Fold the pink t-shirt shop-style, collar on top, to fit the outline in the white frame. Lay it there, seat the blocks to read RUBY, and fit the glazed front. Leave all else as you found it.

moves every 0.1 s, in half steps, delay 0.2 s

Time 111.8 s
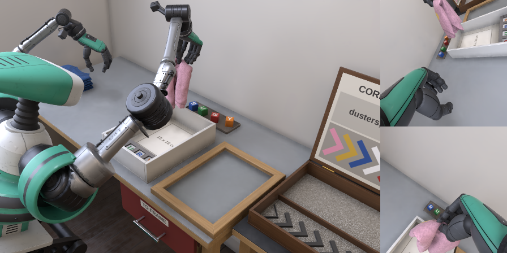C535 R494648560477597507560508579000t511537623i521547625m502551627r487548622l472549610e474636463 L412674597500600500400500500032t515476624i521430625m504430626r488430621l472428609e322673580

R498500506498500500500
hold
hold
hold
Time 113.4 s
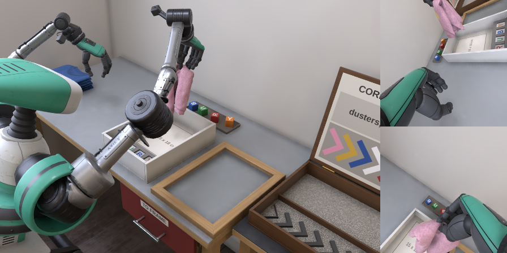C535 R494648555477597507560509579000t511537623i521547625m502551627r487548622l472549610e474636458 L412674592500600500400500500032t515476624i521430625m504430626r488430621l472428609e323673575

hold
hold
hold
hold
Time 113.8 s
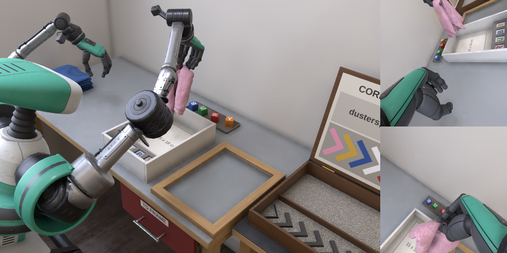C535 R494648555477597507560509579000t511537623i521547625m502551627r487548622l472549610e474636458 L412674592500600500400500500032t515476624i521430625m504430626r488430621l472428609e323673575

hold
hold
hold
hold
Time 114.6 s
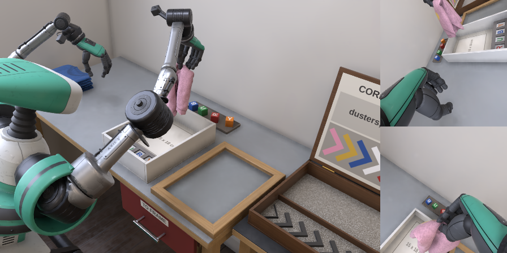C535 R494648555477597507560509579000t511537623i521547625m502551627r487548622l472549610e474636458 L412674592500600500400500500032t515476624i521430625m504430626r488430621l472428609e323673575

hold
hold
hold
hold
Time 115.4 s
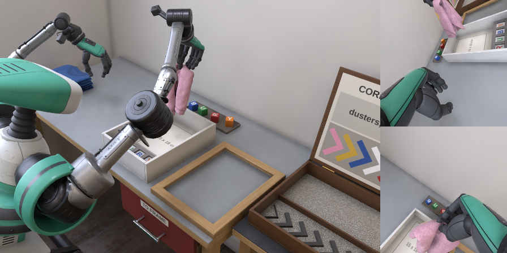C535 R494648555477597507560509579000t511537623i521547625m502551627r487548622l472549610e474636458 L412674592500600500400500500032t515476624i521430625m504430626r488430621l472428609e323673575

hold
hold
hold
hold
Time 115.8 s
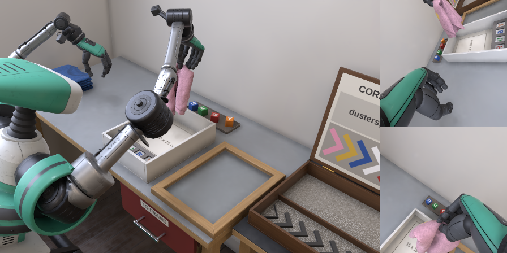C535 R494648555477597507560509579000t511537623i521547625m502551627r487548622l472549610e474636458 L412674592500600500400500500032t515476624i521430625m504430626r488430621l472428609e323673575

hold
hold
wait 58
R478498499 L492498508
R456498500498500498500 L485498519
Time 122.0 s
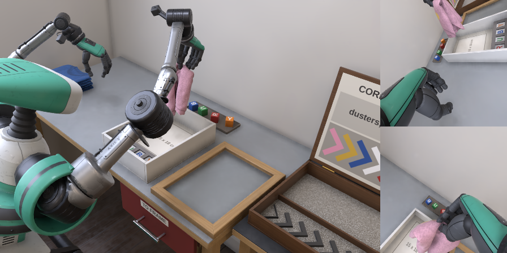C535 R494648555477597507560509579000t511537623i521547625m502551627r487548622l472549610e474636458 L412674592500600500400500500032t515476624i521430625m504430626r488430621l472428609e323673575

R444498503 L479498523
R444498503498502498500 L479498523
R446498501 L479498523
R446498501498500498500 L481496523
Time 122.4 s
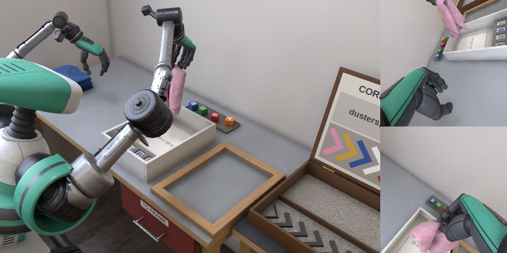C535 R485648556479598506561509579000t511537623i521547625m502551627r487548622l472549610e473634457 L409674596500600500400500501032t515476624i521430625m504430626r488430621l472428609e321673574

R446498501498500498500 L481496521
R444498503 L483498521
R444500503498500498500 L483498519
R444500501 L483498519
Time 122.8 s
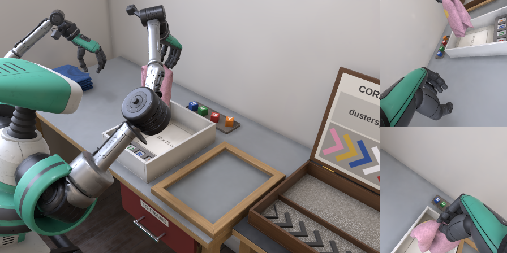C535 R474648556480598505561509579000t511537623i521547625m502551627r487548622l472549610e472632456 L405673600500600500400500500032t515476624i521430625m504430626r488430621l472428609e320673574

R446498501498500498500 L483498519
R446498501498500498500 L483498519
R444500503498500496500 L483498519
R440504503496500496500 L483498519
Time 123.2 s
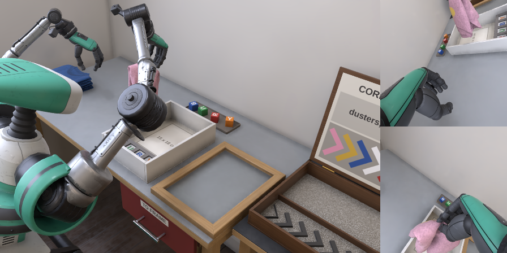C535 R463648557481598504561509579000t511537623i521547625m502551627r487548622l472549610e469630457 L402673604500600500400500501032t515476624i521430625m504430626r488430621l472428609e320673573

R440504503496500496500 L485498519
R440506503496500496500 L485498519
R440508503496500494500e472486509 L485498517
R440508503e471484512 L485498517
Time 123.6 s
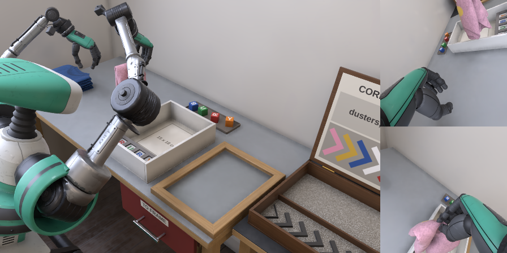C535 R451649557484599501562509578000t511537623i521547625m502551627r487548622l472549610e465627460 L399673608500600500400500500032t515476624i521430625m504430626r488430621l472428609e319673573

R440510503498500496500 L485498517
R442510501496498496500 L485498517
R444512501496498496500e479500519 L485498515
R448512501496500496500e485508523 L487498517
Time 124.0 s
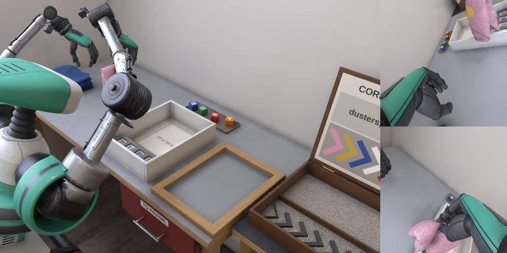C535 R439651558488599499562509578000t511537623i521547625m502551627r487548622l472549610e459625462 L395673611500600500400500501032t515476624i521430625m504430626r488430621l472428609e319673573

R452516498498500496500e487506521 L487498515
R456516496498500496500 L489500515
R460516494498500496500 L487500515
R462516494496500496500 L489498515
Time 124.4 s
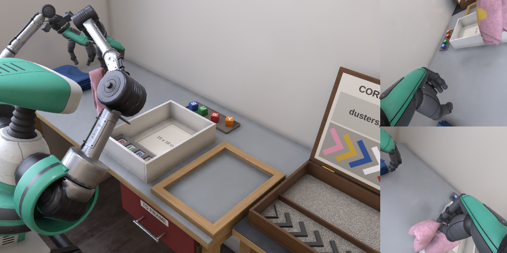C535 R430654558490599497562509578000t511537623i521547625m502551627r487548622l472549610e456626466 L393673615500600500400500500032t515476624i521430625m504430626r488430621l472428609e319673573

R464524492 L489498515
R466530492498500498500 L489500513
R469536490498502498500 L489500513
R472538491498502498500e499510512 L491498512
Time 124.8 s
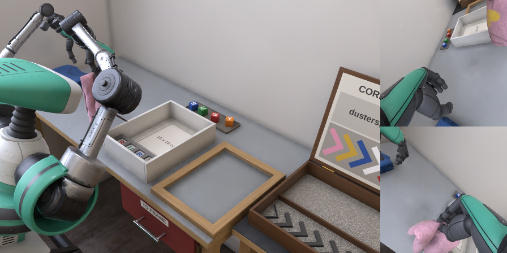C535 R422659557493600495562509578000t510537623i521547625m502551627r487548622l472549610e453625468 L390673618500600500400500501032t515476624i521430625m504430626r488430621l472428609e319673573

R480538495498502498500e507520518 L493498510
R488536499498500498500e507520518 L496498508
R496534504 L498500506
R501530510
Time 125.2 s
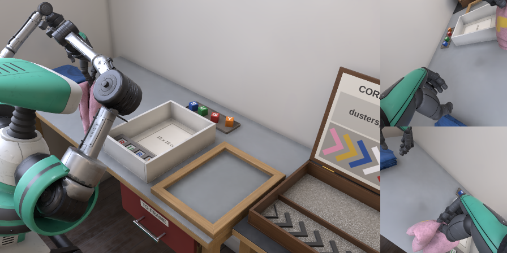C535 R418667556494600493563509577000t510537623i521547625m502551627r487548622l472549610e454628470 L389673620500600500400500500032t515476624i521430625m504430626r488430621l472428609e320673574

R507528516 L498500502
R511526519 L500502502
R513526521 L500502504
R513526523 L502504502
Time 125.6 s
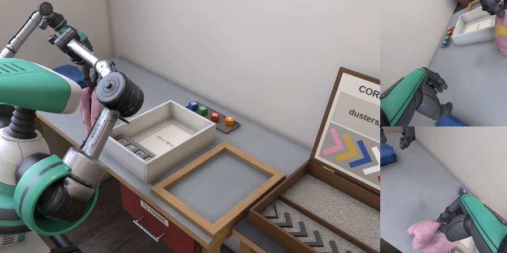C535 R419673558494600493563509577000t510537623i521547625m502551627r487548622l472549610e454631472 L389673621500600500400500500032t515476624i521430625m504430626r488430621l472428609e320673574

R515524523 L500502502
R513524523 L500502500
R513526521e505524516 L502502500
R511526521e507530520 L502504500500498500500
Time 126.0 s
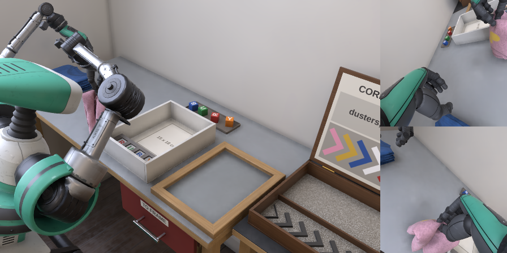C535 R422678563494600493563509577000t510537623i521547625m502551627r487548622l472549610e455634475 L389674621500600500400500500032t515476624i521430625m504430626r488430621l472428609e320673574

R511526519e509532518 L504504500
R511526519e503522514 L502502500500498500500
R511528519 L502502500500498500500
R511526521 L502500500
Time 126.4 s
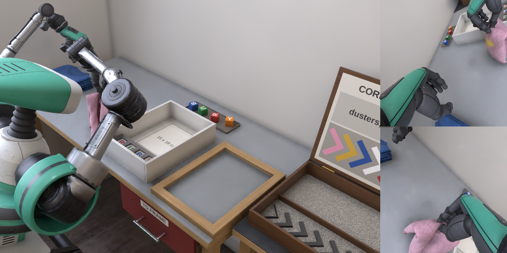C535 R424684567494600493563509577000t510537623i521547625m502551627r487548622l472549610e456639479 L389675621500600500400500499032t515476624i521430625m504430626r488430621l472428609e320673574

R511526519e501524516 L504502500500498500500
R511526519500502502500e505534518 L504504500500498500500
R513526519e503532518 L504504500500496500500
R513526519 L504504500
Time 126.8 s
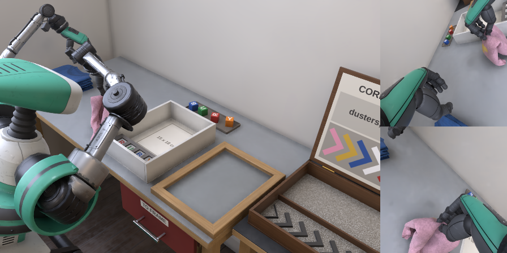C535 R427689572494600493563509577000t510537623i521547625m502551627r487548622l472549610e456644482 L390675622500600500400500498032t515476624i521430625m504430626r488430621l472428609e320673574

R511526519500500500500 L504502500
R511526519 L504502500500498500500
R511526519 L504502500
R511524519500500500500e497526514 L504504500500498500500
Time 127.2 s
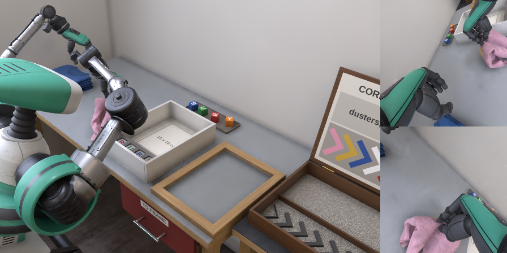C535 R429695576494599492563510577000t510537623i521547625m502551627r487548622l472549610e455649484 L391676622500600500400500496032t515476624i521430625m504430626r488430621l472428609e320674574

R511526519e497534516 L504504498e496498498
R511526519498500500500e497532514 L504504500500498500500e494492496
R511520519 L504500500e494492496
R511528517 L504506498500498500500
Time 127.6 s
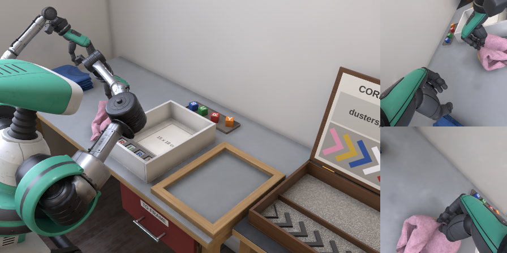C535 R432700580493599492563511577000t510537623i521547625m502551627r487548622l472549610e454654487 L392677622500600500400500495032t515476624i521430625m504430626r488430621l472428609e320673573

R513526519 L506506500500498500500
R511526519500500502500 L506504500
R509524520 L506506498500498500500
R511522519 L506504498
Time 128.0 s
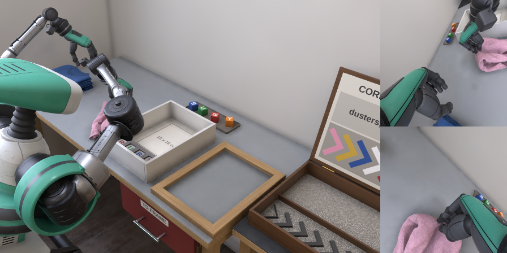C535 R434705584493599491563511577000t510537623i521547625m502551627r487548622l472549610e452658489 L393678622500600500400500494032t515476624i521430625m504430626r488430621l472428609e320673573

R511522519500500500500e487526511 L506506498
R511524519e487532513 L508506498500498500500
R511524517 L508506498
R509524516500500500500 L506506500
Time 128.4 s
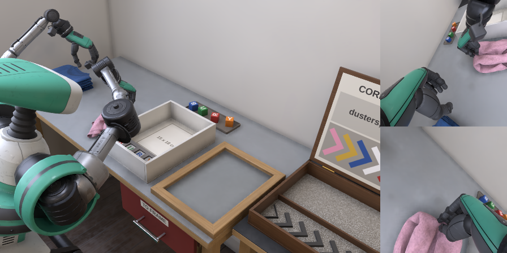C535 R436710588493599491563512577000t510537623i521547625m502551627r487548622l472549610e449663491 L394679621500600500400500493032t515476624i521430625m504430626r488430621l472428609e319673573

R509512512 L504502500
R502506504
hold
hold
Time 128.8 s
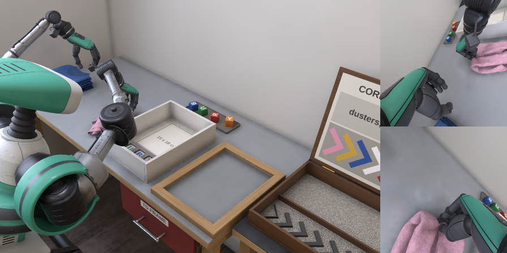C535 R437713590493599490563512577000t510537623i521547625m502551627r487548622l472549610e447665493 L395680621500600500400500492032t515476624i521430625m504430626r488430621l472428609e320674573

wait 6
Rt509536482i497479489
Rt508529487i498486493m503490494r500503500l499504500
Rt506509497i499503499m501504497r500510500l499510501
Rt505491501i500516501m501513499r499521502l500519500
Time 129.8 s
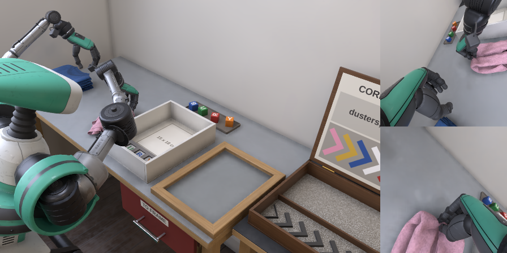C535 R437713590493599491563512577000t510537623i521547625m502551627r487548622l472549609e447665493 L395680621500600500400500492032t515476624i521430625m504430626r488430621l472428609e320674573

Rt505487501i500519500m501515498r500515500l500516500
Rt503485502i500518500m502513499r501508499l501508499
Rt501492501i500508500m501506500r501504498l501505499
Rt500498500i500502500m500501500
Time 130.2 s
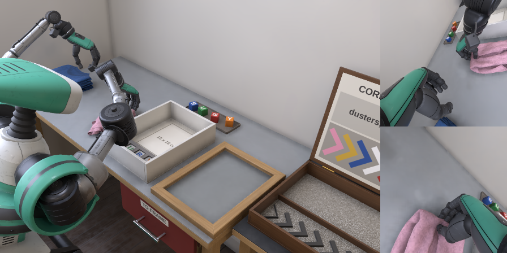C535 R438713590493599491563512577021t515529624i521564625m503565625r487566623l472567610e447665493 L395680621500600500400500492032t515476624i521430625m504430626r488430621l472428609e320674573

Ri500499500r500502500
Ri500499500
hold
hold
hold
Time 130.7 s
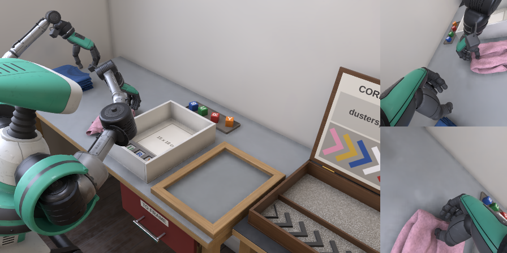C535 R438713590493599491563512577029t515525624i521569625m504569625r488569622l472571609e447665493 L395680621500600500400500492032t515476624i521430625m504430626r488430621l472428609e320674573

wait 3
R500488500
R500476502502498498500
R500466502506496498500
R500464500506494496500
R502462498506492496500
R500460496504488498500
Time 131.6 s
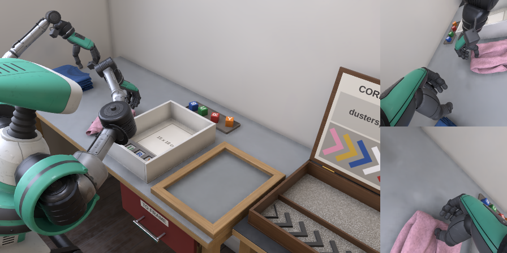C535 R438709591494600493562509578029t515525624i521569625m504569625r488569622l472571609e448663492 L395680621500600500400500492032t515476624i521430625m504430626r488430621l472428609e320674573

R503460490504484498500
R505458486504480498500
R509460478504480498500
R509460474504480500500
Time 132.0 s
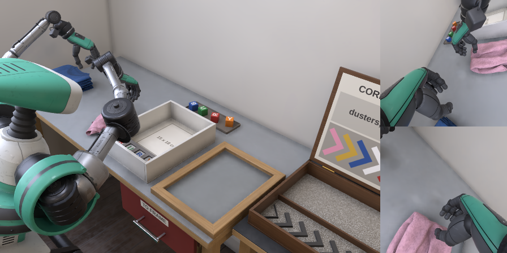C535 R438701589497600495554505584029t515525624i521569625m504569625r488569622l472571609e453659489 L395680621500600500400500492032t515476624i521430625m504430626r488430621l472428609e320674573

R510462467504480500500
R512466463504480498500
R512470461504482498500
R512474463502484498500
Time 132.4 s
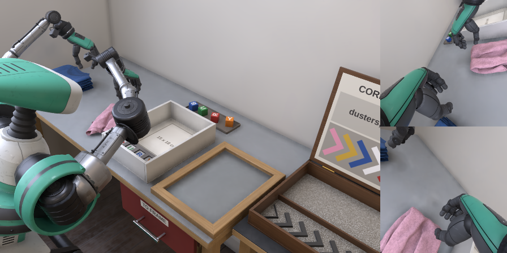C535 R440693584498600498542502591029t515525624i521569625m504569625r488569622l472571609e462656483 L395680621500600500400500492032t515476624i521430625m504430626r488430621l472428609e320674573

R512478465502486500500
R510482469500488500500
R507490482
hold
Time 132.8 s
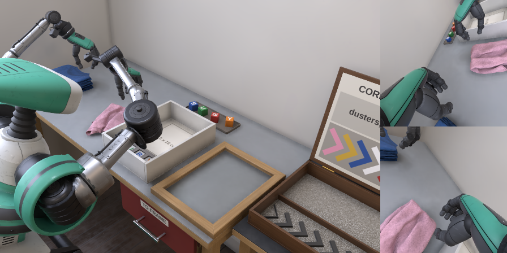C535 R442688577500600500532500595029t515525624i521569625m504569625r488569622l472571609e470654476 L395680621500600500400500492032t515476624i521430625m504430626r488430621l472428609e320674573

R500500500500500500500
hold
hold
R502502500500498500500 L508502492500496500500t500498500i500501500m500501500r500502500l500501500
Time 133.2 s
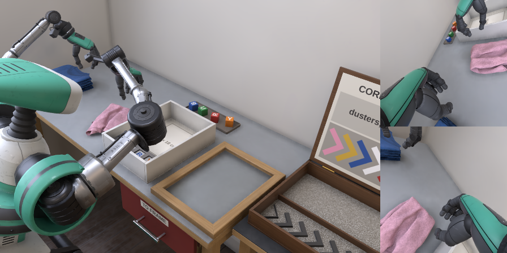C535 R443688575500600500530500595029t515525624i521569625m504569625r488569622l472571609e470654475 L395680621500600500400500492032t515476624i521430625m504430626r488430621l472428609e320674573

R502504502500496502500 L513506483500494498500t500492498i500504499m500503499
R504506502500494502500 L517510479498492498500t500498500i500501500m500501500r500501500
R506506504500492502500 L519510477498492500500t500494499i500504499m500502499
R506508504502492502500 L523512473498490500500t500501500i500499500m500501500
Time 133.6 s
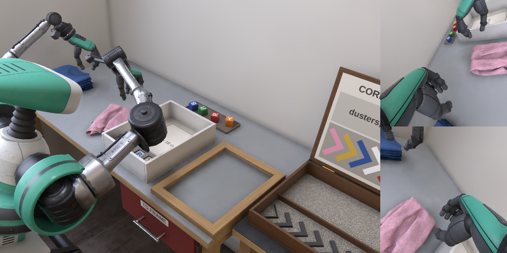C535 R443689576499600500527500596029t515525624i521569625m504569625r488569622l472571609e471655475 L397681619501600500401501489025t515472623i521433625m504432625r488432621l472429609e318674573

R506510504502490504500 L527514471498488498500t500503500m500500501
R504512504500490504500 L527516471496488498500t500504501i500498501m500499501
R504512506500490504500 L526518469496488498500
R506514506502490502500 L528520468498488500500
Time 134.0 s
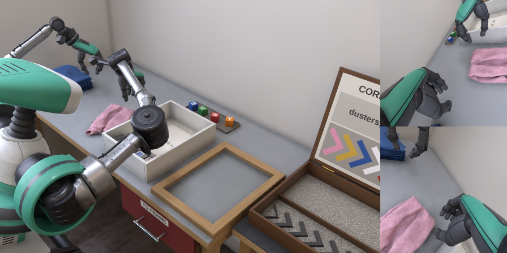C535 R445691577497600500521500598029t515525624i521569625m504569625r488569622l472571609e472658475 L403684613501600498402500481027t515474624i521432625m504432626r488431621l472429609e317675572

R508514506502488502500 L530522468498488500500
R506514506500488502500 L530522468496486498500
R506516506500490504500 L528522468496486498500
R504518506500490504500 L528522468498484498500
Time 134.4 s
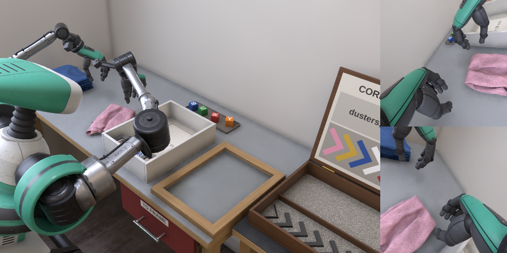C535 R446694578495600500513500599029t515525624i521569625m504569625r488569622l472571609e473661475 L409689607501600496404500472028t515474624i521432626m504432626r488431621l472429609e316676572

R506516506500490504500 L528524468498484498500
R506518506500488504500 L529526470496482498500
R504518506502490504500 L527526473496482498500
R504518506502490502500 L525526475496484498500
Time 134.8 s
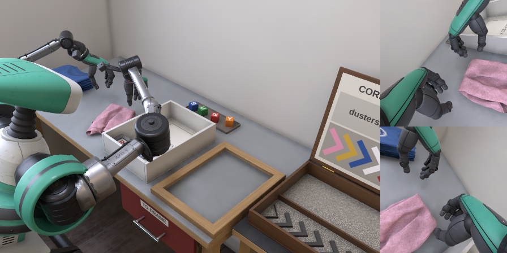C535 R447697579493600500506501600029t515525624i521569625m504569625r488569622l472571609e474664475 L415694601503600494408501461028t515474624i521432626m504432626r488431621l472429609e316677572

R504516506500492502500 L523524477498486498500
R502514506500492502500 L521522479498486498500
R502514504500492504500 L519520481498486498500
R502514504500492502500 L517520483498488498500
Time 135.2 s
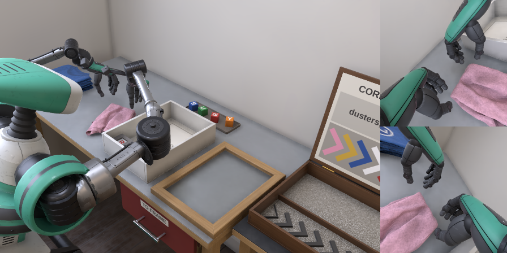C535 R448701580491600500500500600029t515525624i521569625m504569625r488569622l472571609e474667476 L420699596505600492413501451028t515474624i521432626m504432626r488431621l472429609e318678573

R502512502500494502500 L513516485498490500500
L508510492
R500502500
hold
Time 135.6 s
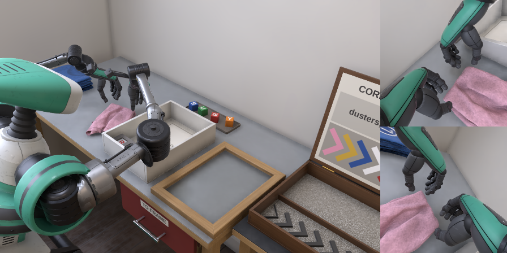C535 R448703581489599499495500600029t515525624i521569625m504569625r488569622l472571609e474669476 L422702594506599491416500445028t515474624i521432626m504432626r488431621l472429609e319679573

hold
R496504502500500502500 L502502498498500498500
R494510502 L506508498
R492514504500500504500 L508514498496500496500
R494516504498500506500 L508516498496500496500
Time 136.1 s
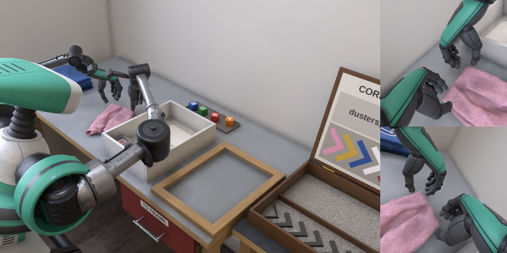C535 R448704581488599500495500600029t515525624i521569625m504569625r488569622l472571609e474670477 L423703593506599491416500445028t515474624i521432626m504432626r488431621l472429609e319680573

R496518502498500506500 L504518500494500496500
R498522500500500504500 L502518500
R500524500 L500520500
R500522500 L500520498
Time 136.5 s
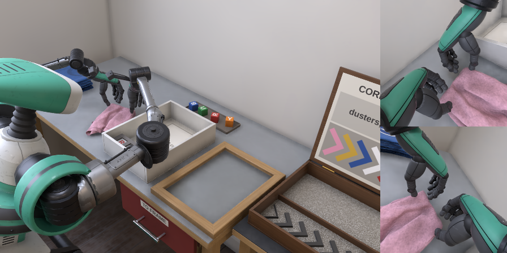C535 R446708582485599499495501600029t515525624i521569625m504569625r488569622l472571609e473672477 L424706593508599487416500445028t515474624i521432626m504432626r488431621l472429609e319681573

R498522500 L500520500
R498520500 L500518500
R500518498 L500516500
R502514498 L500514498
